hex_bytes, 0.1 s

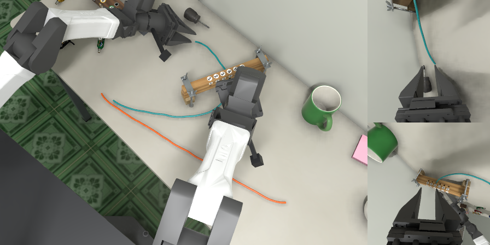R 153 803 384, 19 69 70, -93 35 -9, 34. L 21 906 667, 80 53 27, -45 83 -32, 28. Camera 941, 0 92 39, 100 0 0

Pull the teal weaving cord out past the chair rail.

8008008008008008008CC8158117BE800800800907
